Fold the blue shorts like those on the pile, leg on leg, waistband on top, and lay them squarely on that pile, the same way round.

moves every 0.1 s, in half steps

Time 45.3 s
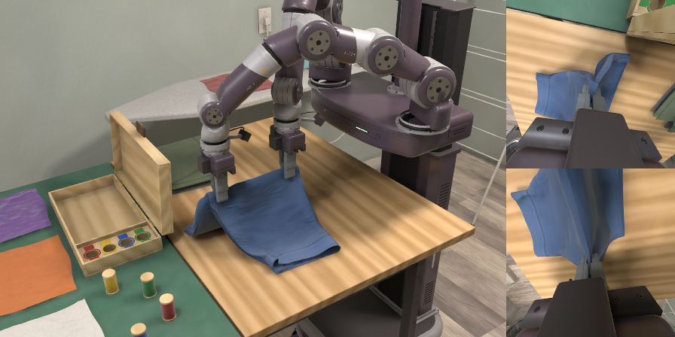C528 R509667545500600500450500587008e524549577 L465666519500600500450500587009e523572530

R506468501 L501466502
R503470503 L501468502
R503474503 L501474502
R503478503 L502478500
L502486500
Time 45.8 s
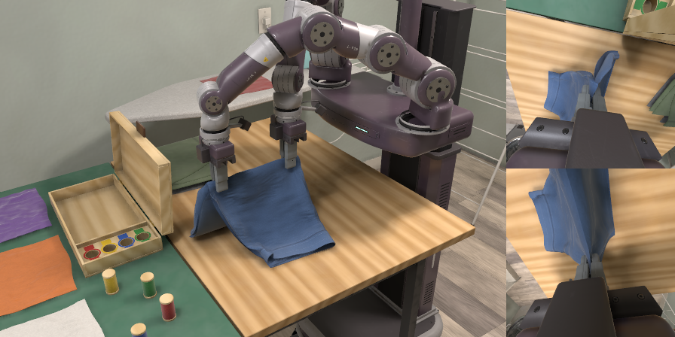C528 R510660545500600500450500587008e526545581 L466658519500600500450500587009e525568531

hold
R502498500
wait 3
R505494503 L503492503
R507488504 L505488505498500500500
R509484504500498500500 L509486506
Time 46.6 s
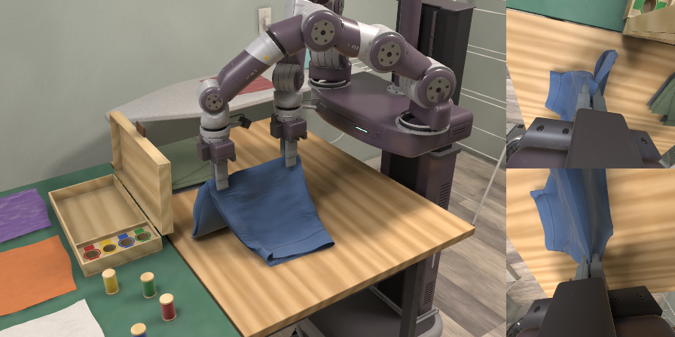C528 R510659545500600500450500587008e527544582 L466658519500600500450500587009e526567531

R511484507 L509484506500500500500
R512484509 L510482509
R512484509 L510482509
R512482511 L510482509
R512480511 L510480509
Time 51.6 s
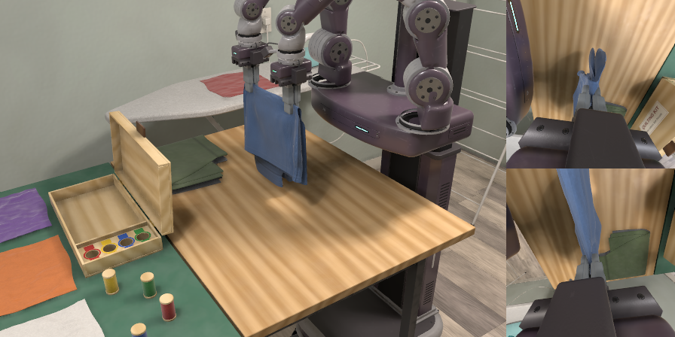C528 R488629604501600500413501450007e538527623 L512627560500600500413500450008e569531549

hold
hold
hold
hold
hold
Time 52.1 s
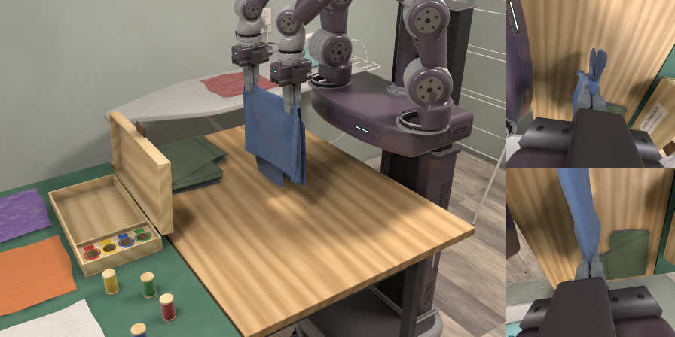C528 R488629604501600500413501450007e538527623 L512627560500600500413500450008e569531549

hold
hold
hold
hold
hold
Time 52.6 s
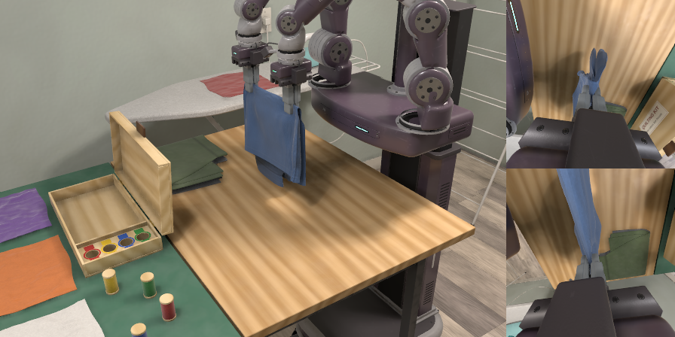C528 R488629604501600500413501450007e538527623 L512627560500600500413500450008e569531549

hold
hold
hold
B500499500
B500492500
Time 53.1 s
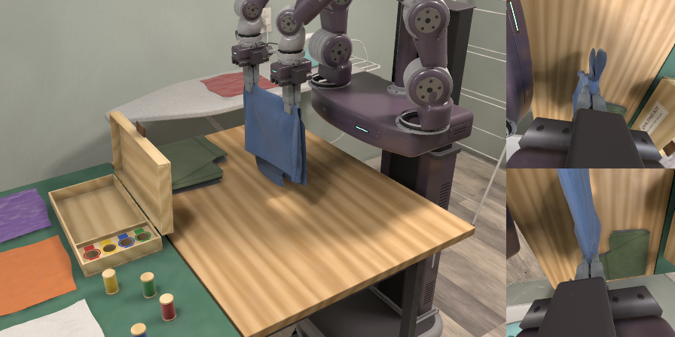C528 R488629604501600500413501450007e538527623 L512627560500600500413500450008e569531549

B500481500
B500470500
L498500508499500498500 B500459500
B500450499
B500443499
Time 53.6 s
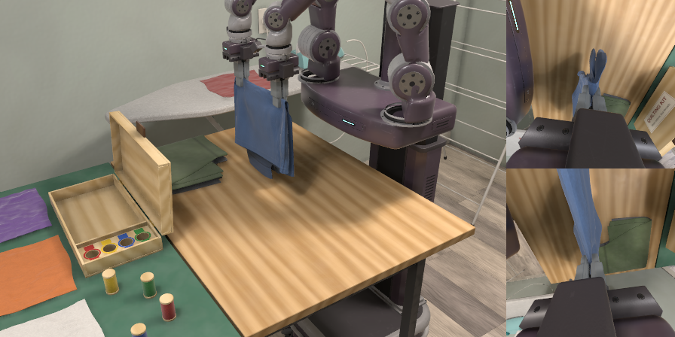C528 R479629619501600501413501450007e529527638 L504627575500600501413500450008e560531564

B500438500
B501435500
B501434499
B500435499
B500439500
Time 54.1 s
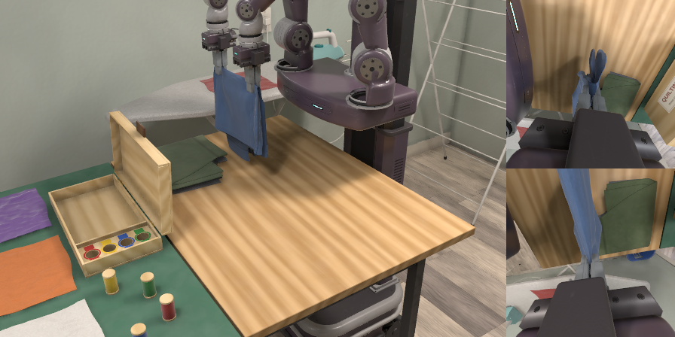C528 R463629646501600500413501450007e512527668 L488627602500600501413500450008e542531594

L507498498 B500444500
B500453500
B500462500
B500472500
B500484499
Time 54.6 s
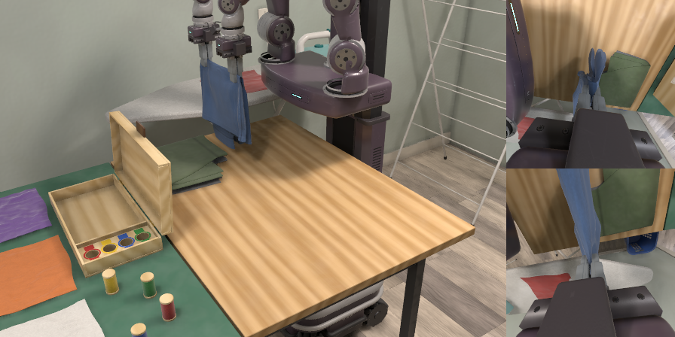C528 R449629670501600500413501450007e500527688 L474627626500600500413500451008e531531614

hold
hold
hold
hold
hold
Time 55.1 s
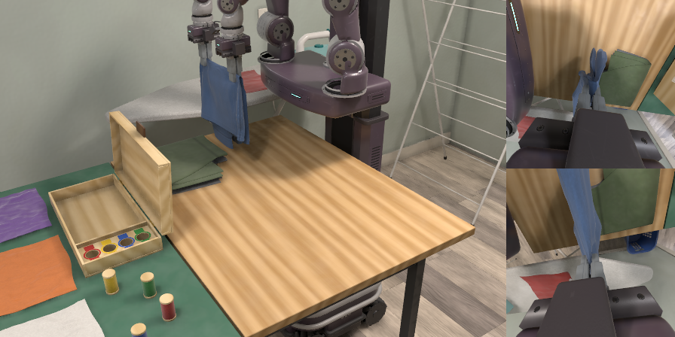C528 R449629670501600501413501450007e499527689 L474627626500600501413500451008e530531616

hold
hold
hold
R502498499500500500500 L502498499500500500500
hold
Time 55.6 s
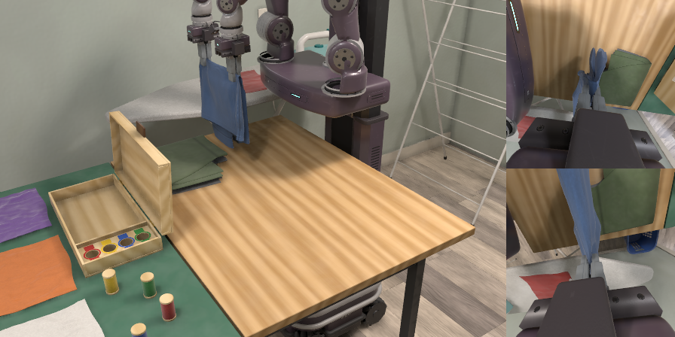C528 R449629671501600500413501450007e499527689 L474627627500600501413500451008e530531616

hold
hold
hold
hold
hold
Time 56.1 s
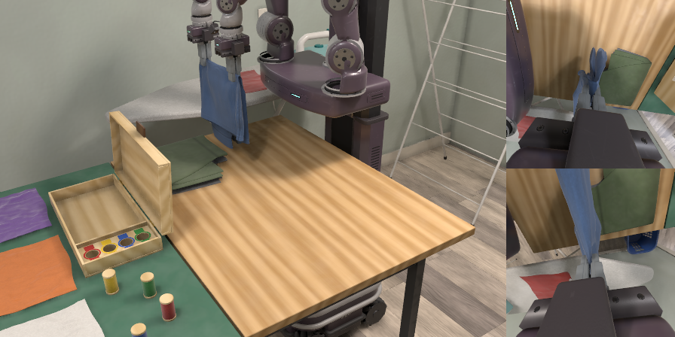C528 R449629671501600500413501450007e499527689 L474627627500600501413500451008e530531616

hold
hold
hold
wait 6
L502500499
R502504500 L502506499
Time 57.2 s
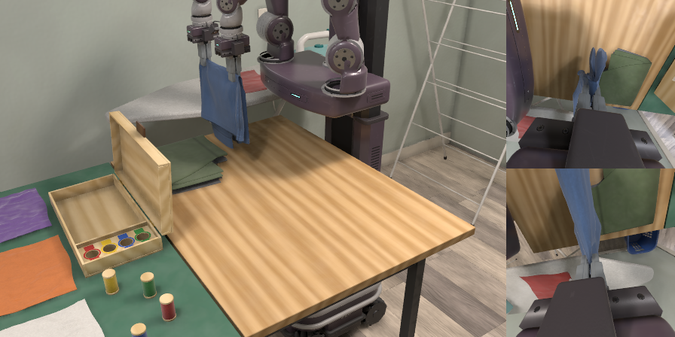C528 R449629671501600500413501450007e499527689 L474627627500600501413500451008e530532616

R500512498500500502500 L504514499
R499518498 L502520499
R499520498 L500522498498498500500
R497522497 L499524498
R495524497502498500500 L499524498
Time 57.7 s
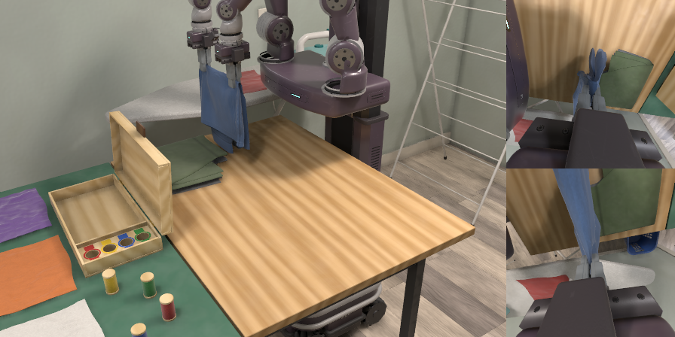C528 R448634670500600500413500451007e495528688 L473633627500600500413500450008e526533616

R493526496 L497524495500498500500
R491526494500498502500 L495526495
R489524493500498502500 L493524494500498500500
R489524493 L491524494
R488522491500498500500 L489524493500498500500
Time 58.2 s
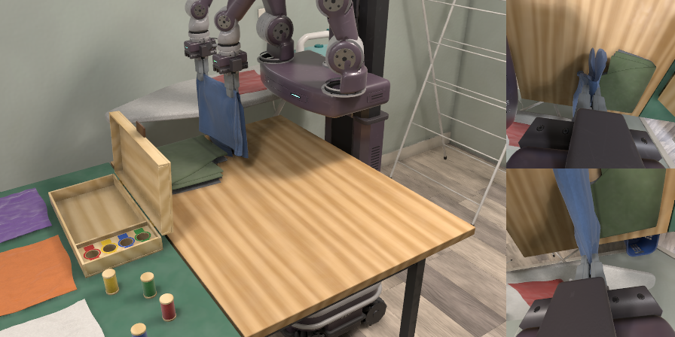C528 R445642668500600500414501449007e487531684 L471640626500600500414501449008e521536617

R486520490 L488522491
R486518490 L488518491
R486516490 L486516490
R483514487 L481514487
R479512486 L477512484
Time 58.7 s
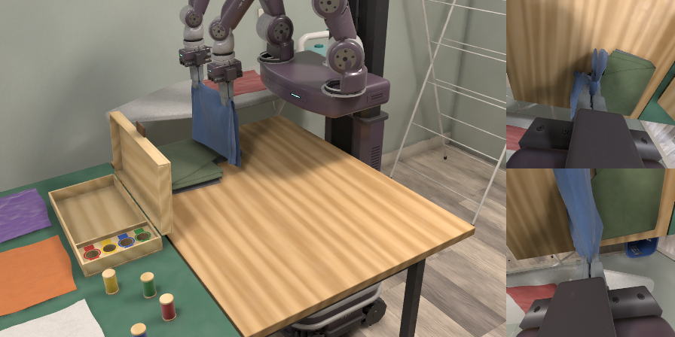C528 R441647666501600500414501449007e479534681 L467645624501600500414501449008e514540616

R475508485 L475510483
R473508483 L475510483
R475510483 L475510483
R477510486 L477510484
R479508486 L479508486
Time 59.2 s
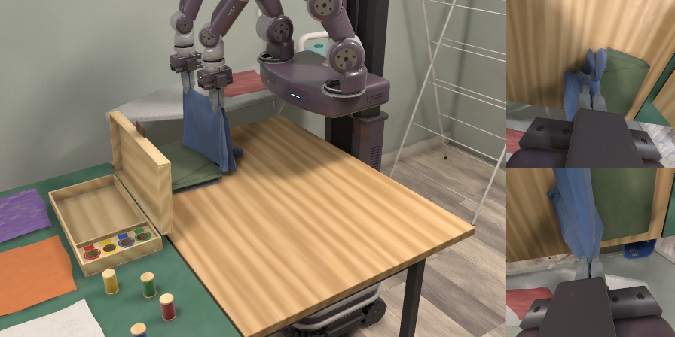C528 R434650662501600500414501449007e473538678 L459649619501600500414501449008e508544615

R479508486 L481508487
R481508487 L483510487
R482508489 L483508487
R484506490 L486506488
R488504491 L488506491
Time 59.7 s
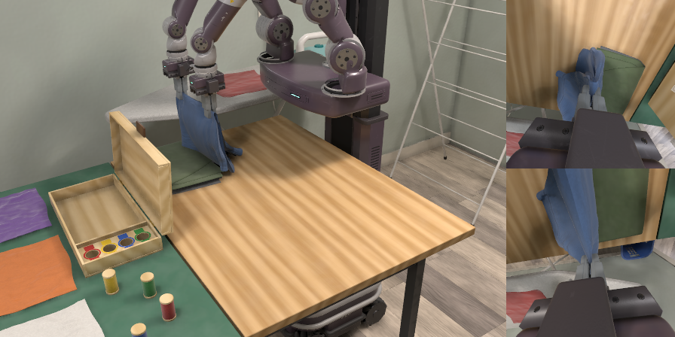C528 R428653658501600500414501449007e468541675 L454652616501600500414501449008e504547613

R490504491 L490506491
R491504494 L489504493
R495500497
hold
hold
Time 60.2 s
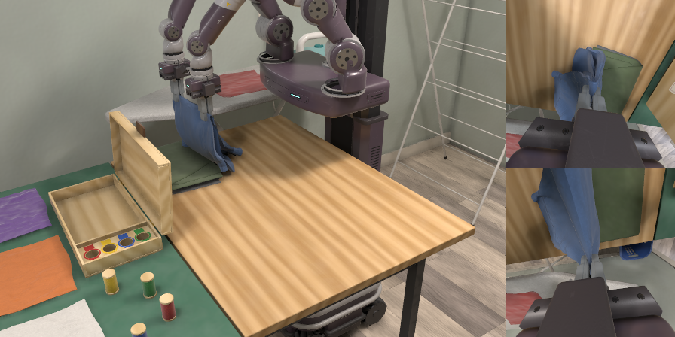C528 R425655657500600500414500449007e466543674 L451653614500600500414501449008e502549613

L504498499
hold
R502498499 L503498497
L505498497
R504498499
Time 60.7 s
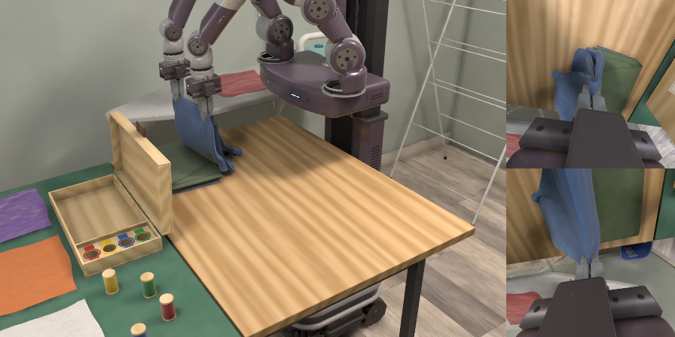C528 R425655657500600500414500449007e466543674 L451653614500600500414500449008e502549612

hold
hold
hold
hold
R497500497 L497502495500498502500
R489504493500498502500 L489506493
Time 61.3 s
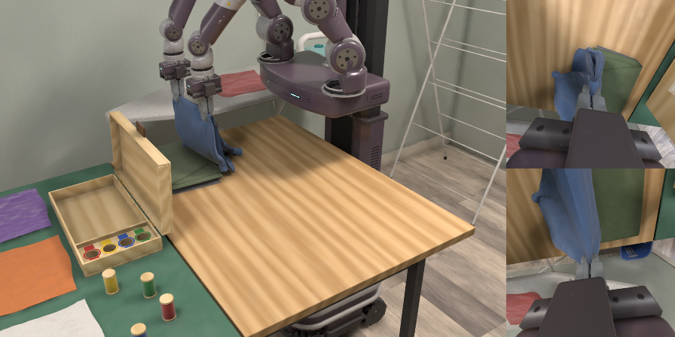C528 R425655656500600500414500449007e465543674 L451653614500600500414500449008e502549612

R484506492 L486508490498498500500
R482508491 L484510490
R482510491 L482512489
R480512489 L480512489
R478514488 L479514486
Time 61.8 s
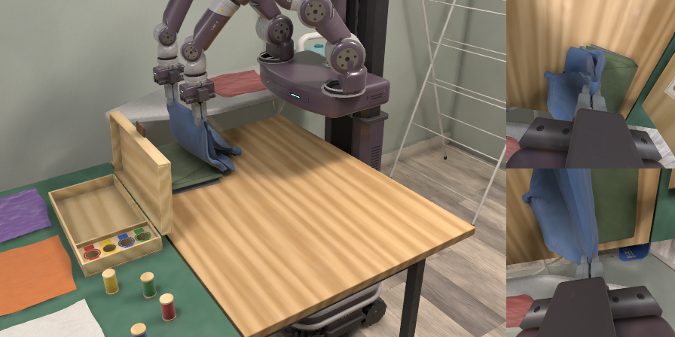C528 R420658654500600500415500448007e461547672 L445657611500600500415500448008e497553611

R476514488 L477516486
R474516487 L477518486
R474518487 L477518486
R475518485 L477520486
R477518486 L475520485
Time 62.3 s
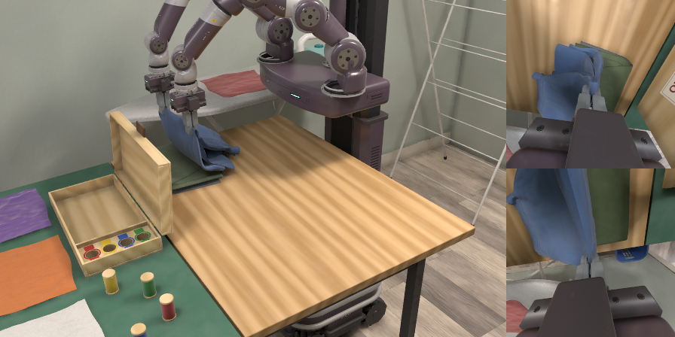C528 R413663651500600500415500448007e455553669 L439661608500600500415500448008e491560609

R477520486 L475522483
R477522486 L477524484
R477524484 L477524484
R477524484 L479524484
R477524486 L481524487
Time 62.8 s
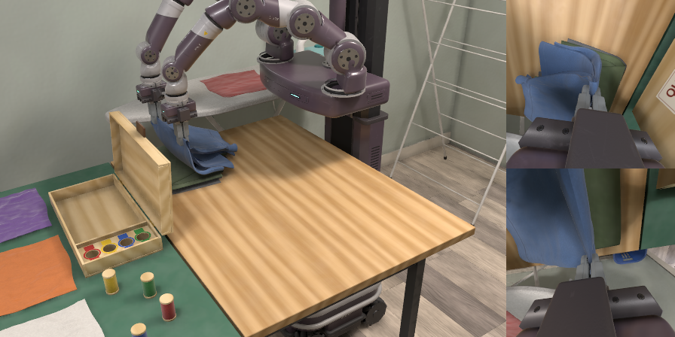C528 R406670646500600500415500448007e449561666 L431669604500600500415500448008e486569607

R478524488 L481526487
R480524489 L481526487
R481524487 L481526487
R481522487 L483526487
R482522489 L485524488
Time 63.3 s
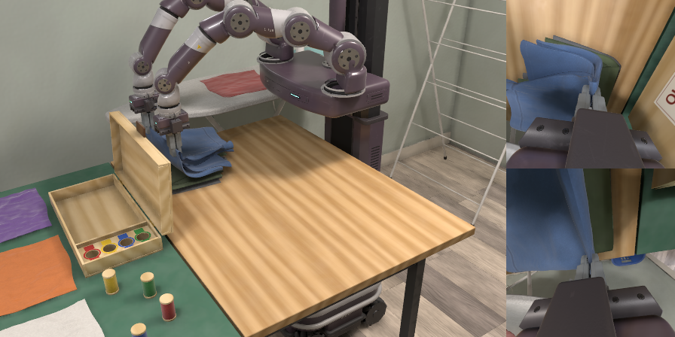C528 R400678643500600500415500448007e444570663 L425676600500600499415500448008e481578605

R486522490 L486524488
R488522491 L488522491
R487520493 L490520491
R489516493 L490518491
R491514494 L491516494
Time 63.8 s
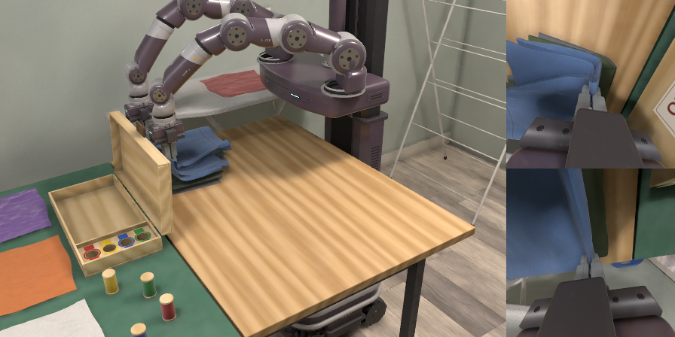C528 R396684641500600500415500448007e441577662 L421682598500600499415500448008e479586604

R493512494 L495514495
R497506497 L497506495
L500500498
hold
hold
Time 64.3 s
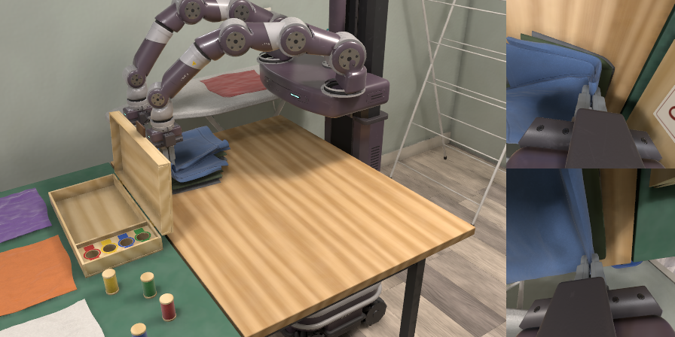C528 R395686640500600500415500448007e441579661 L420685597500600499415500448008e478589603

hold
hold
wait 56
R498500500 L500500498
R497502497 L499502498
R497504497 L499506498502500500500
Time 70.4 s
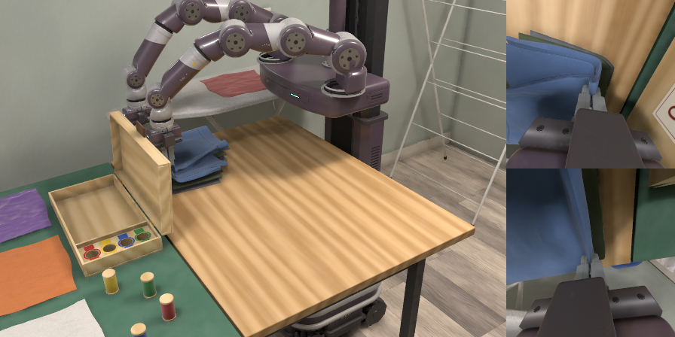C528 R394687640500600500415500448007e440580661 L420685597500600499415500448008e478590603

R497506497 L499506496
R497506497500502500500 L497506495
R495504495 L497506497
R495504497 L499506498
R497504497 L497504497500502502500
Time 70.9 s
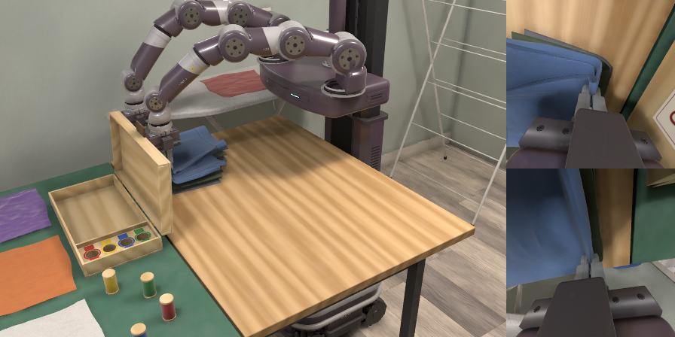C528 R393688639500600500414500449008e439583661 L419687596500600500415500448008e477593602

R497500497500500502500 L497500495
R495498497499500504504 L497500495500500502503
R495498497 L495500495499500504500
R493498494499500504507 L493498494497500503507
R491498494499500506500 L493498494497500503500
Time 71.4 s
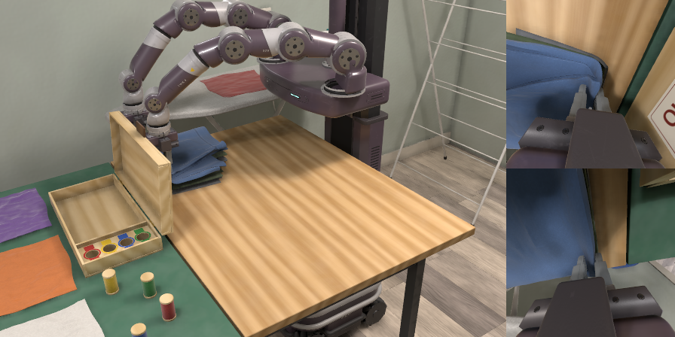C528 R390689638498600499414498449019e439584660 L416687595498600499414498449019e477594602

R493498494497500505508 L493498494497500505509
R493498494497500505500 L491498494497500505500
R491496494497500505508 L491496494497500505507
R491496494 L491498494499500506500
R491498494499500504507 L491498494499500506507
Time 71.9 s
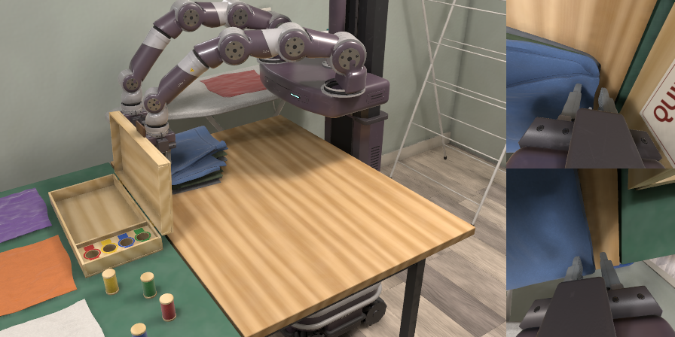C528 R388689636494600497414493449042e439585660 L413687593493600497414493449042e477595602

R493498494499500506500 L493498494
R493498494497500505504 L495496495497500503504
R495498495 L495498495497500503500
R497498497500500502500 L497498497
L499498498500500502500
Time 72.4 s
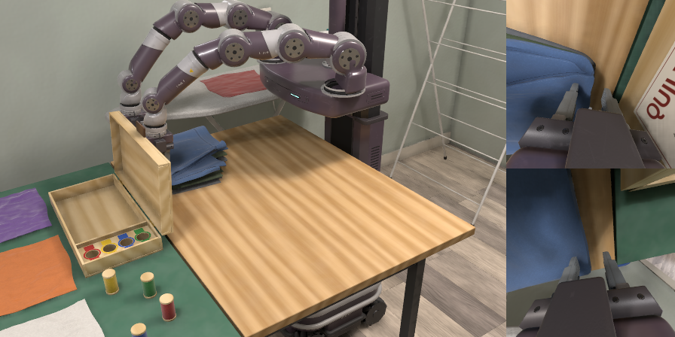C528 R386689635491600496415490449046e439585660 L411687592491599495415490449046e477596602

R500496498
hold
hold
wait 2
R504490501 L506490501
R508480502 L508480502
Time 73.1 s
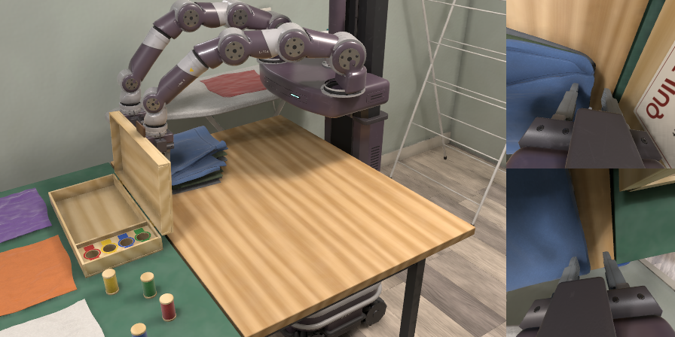C528 R386688635491599495415490449046e439585660 L412687592491599495415490449046e477595602

R509474504 L510472502
R511472505 L512472503
R513470505 L512468503500502500500
R515466506500500500503 L514468503500504500503
R516466508 L516466504500508498500
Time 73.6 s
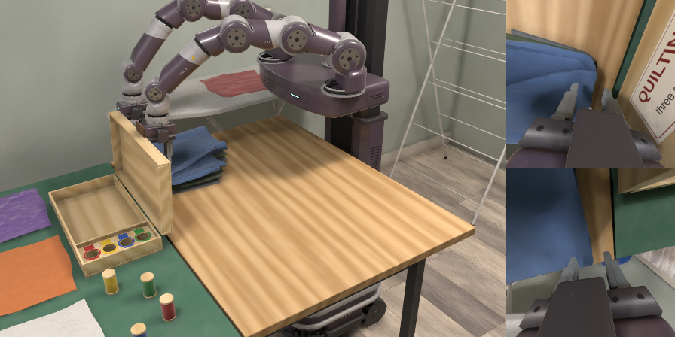C528 R388680636490599495415489449049e441577661 L414679593490599495414489451049e479586602

R518464509 L517464504500514498504
R522464510500500498500 L519462505500520498500
R524462512500500498505 L521464505500522498503
R528462513 L523462506499524498500
R529462516500500498503 L525462506499524498503
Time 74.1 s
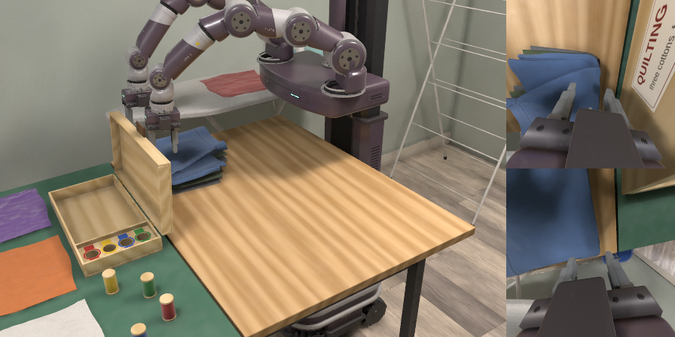C528 R394671639491599495414490449057e446567664 L419669595491600496406490469057e482576603

R533462517503500497500 L529462507500526498500
R534462519503500497504 L532464506500528498504
R540464521 L533464506500530498500
R542464521500500498504 L535464507499532498504
R544464521 L537464507499534498500
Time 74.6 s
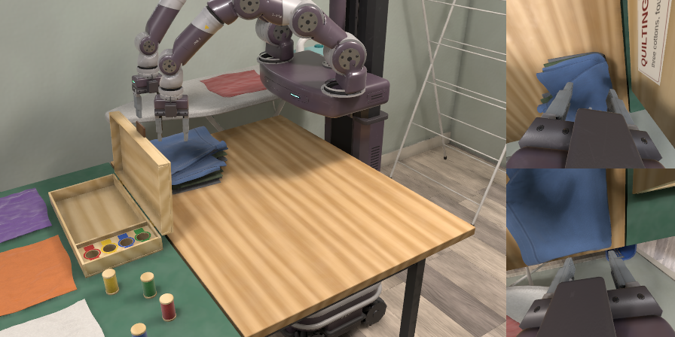C528 R403661645493600496414492449065e453556667 L427660597492600498400492496065e488565604

R547466524501500496504 L539466508499534496504
R551468527 L541468508501534496500
R553468528503500497504 L541470508501534496504
R555470528 L543470509499534496500
R557472529503500497504 L547472510499534498504
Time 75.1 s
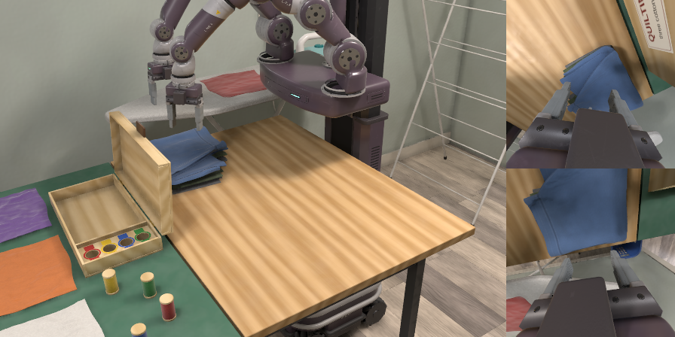C528 R417653652495600497414494449077e463545672 L438652599494600499404494528077e496555605

R558474531 L547474510500534498500
R560476532500500498503 L549476510501534496504
R562478532501500496500 L549478508499534496500
R562478532501500496504 L549480508499534496503
R562480532 L547480510500532498500
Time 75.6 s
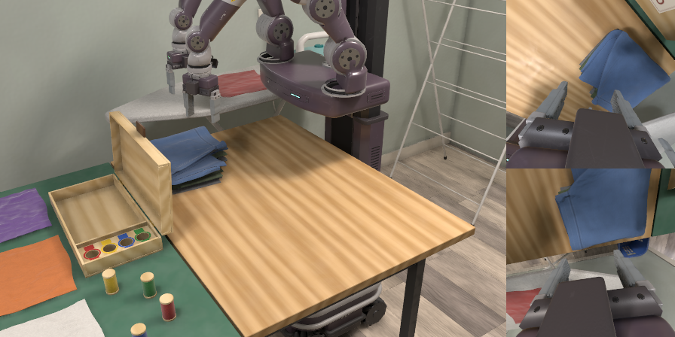C528 R433647661497600498414496449084e475537679 L450646601496600500418497557084e505546606

R560482532502500499503 L547482510500530498503
R560484532503500497500 L548484508499530498500
R560486532503500497503 L548486508499528496503
R558488531 L545488509501526496500
R554488530500502498500 L543490509500526498500
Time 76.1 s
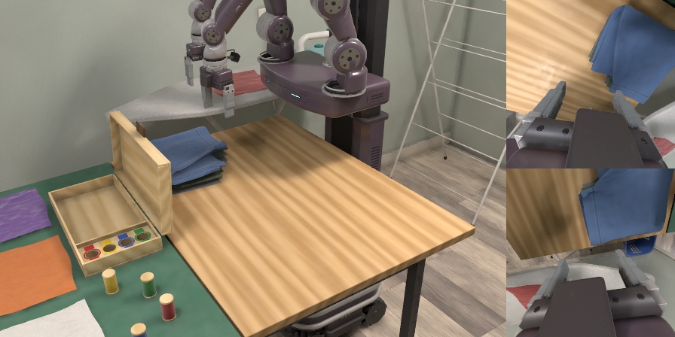C528 R448643669498600499414498449090e488531685 L462643604498600501436498576090e514540607

R551490527501502496500 L540490506499524498500
R547492524501500496504 L538490505499520498504
R542492523 L533492506500518498500
R536494520 L528494505500514498500
R522496512 L518498502500508498500
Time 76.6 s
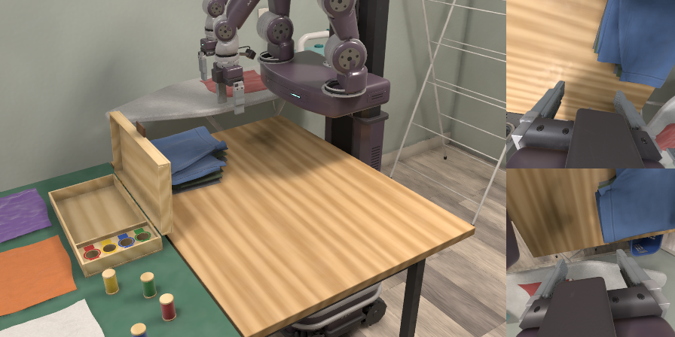C528 R459642675500600499414499450094e499529689 L471641605500600500449500586094e521536608

R509498504
hold
hold
hold
L502498500
L501498502
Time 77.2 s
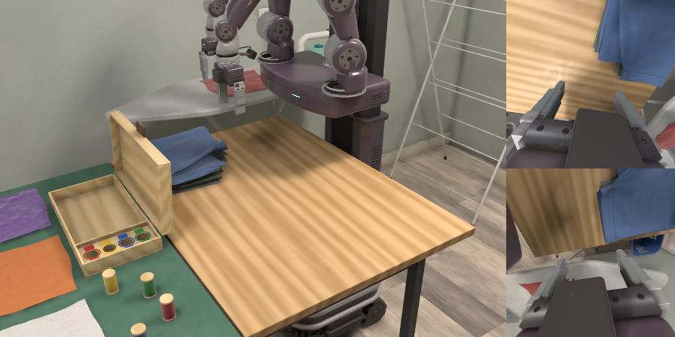C528 R459641675500600499414499450094e500529690 L471641605500600500450500586094e521536608

L500498502
L500498500
hold
hold
R500504494500506500497
R499510487500512498493
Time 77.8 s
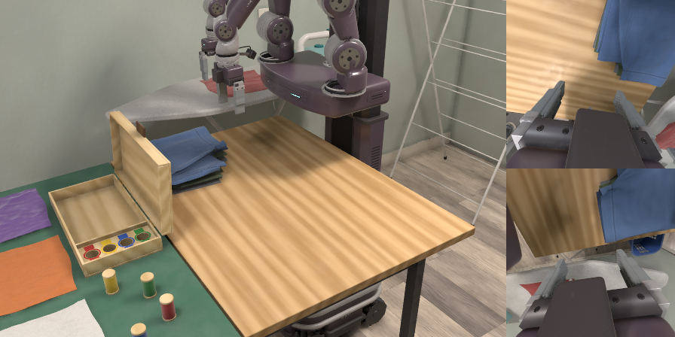C528 R459642675500600499413500451091e499529689 L471641606500600500450500586094e521536608

R498514483500516498500
R497516481499518498495
R495518480499520498500
R495520478499522498495
R496522476499526498500
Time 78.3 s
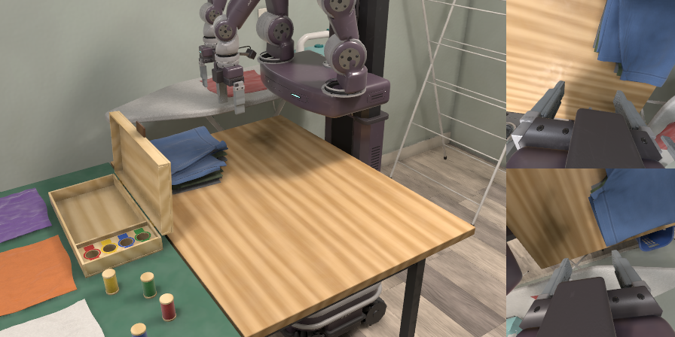C528 R458646670502600499406502465077e491531685 L471641606500600500450500586094e521536608

R498522477497526495493
R496524476497526495500
R496526476499528496494
R496526476499530496500
R495528478497530497493
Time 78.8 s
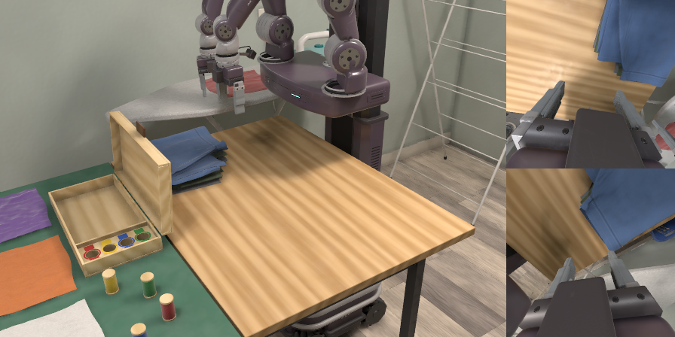C528 R456653664506600498401506490064e482535679 L471641605500600500450500586094e521536609

R495528478497532497500
R495528478499532496493
R495530478499534496500
R495530478497534495493
R497530481497532495500
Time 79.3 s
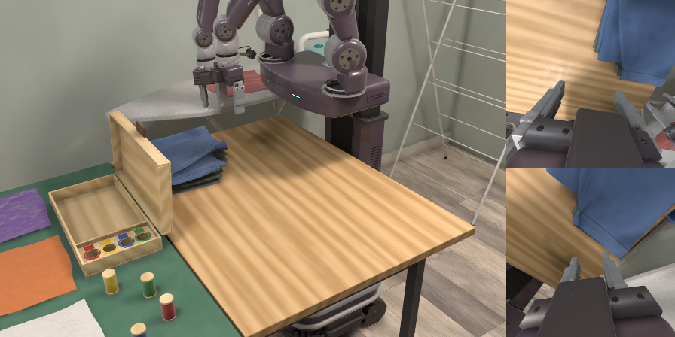C528 R454662658509599494403510520043e473541674 L471641605500600500450500586094e521536609

R498530483497532495493
R498530483497532497500
R496528483499532498494
R498528485499532496500
R497528487497532495494
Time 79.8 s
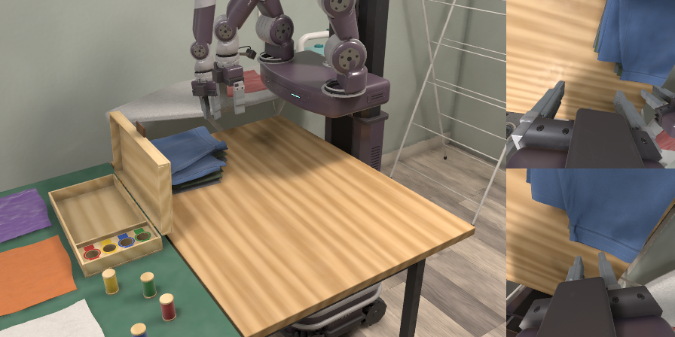C528 R453670653510599490413514548030e466548669 L471641605500600500450500586094e521536609

R499528489497530495500
R499526489499528498494
R498524491499528498500
R498524491499528496495
R500522494499526496500
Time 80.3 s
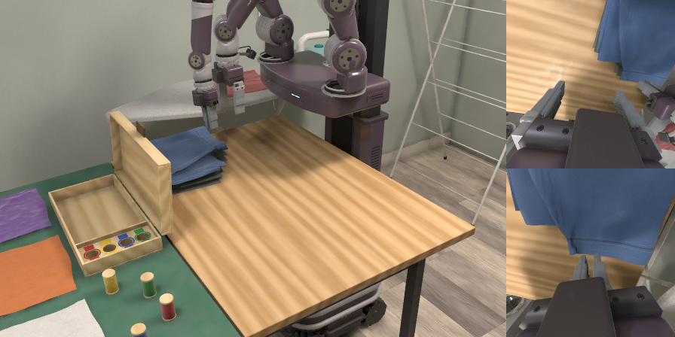C528 R452678650511598486431518570013e462555667 L471641605500600500450500586094e521536609

R499522496499522498496
R499520496499520498500
R501518496499520498500
R501514496499518498500
R500510498498514500500
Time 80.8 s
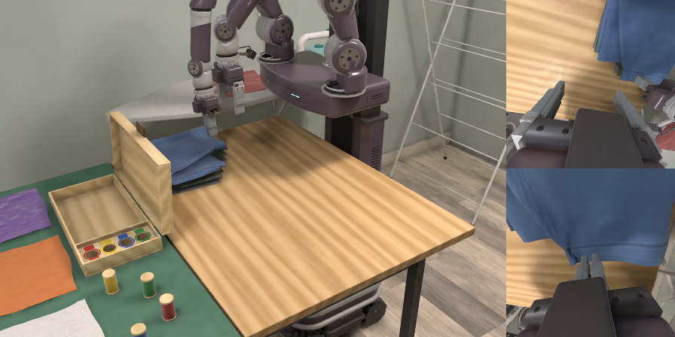C528 R452684649511598483447520582008e460560667 L471641605500600500450500586094e521536609

R502506500
R502500500500502500503
R502498500500500500503
R502498500500500500497
hold
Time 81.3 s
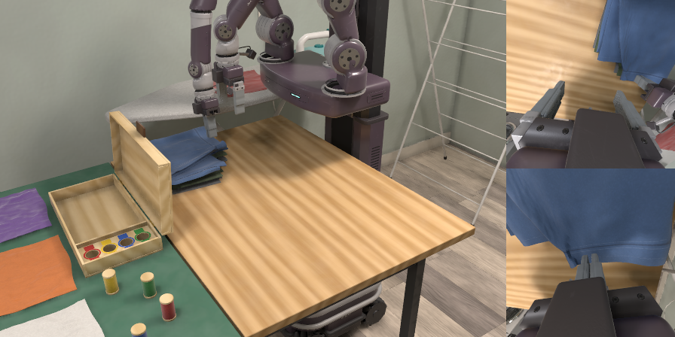C528 R452685649511598482451521585006e460561667 L471641605500600500450500586094e521536609

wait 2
R502500500
R500504500
R500506500
R502508500
R502508500
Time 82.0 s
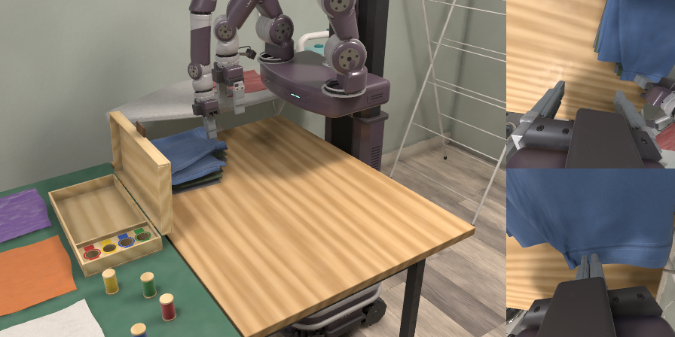C528 R451687649511598482451521585006e460563667 L471641605500600500450500586094e521536609

R502508500
R502510500
R502510500
R502510500500500502500
R502510500
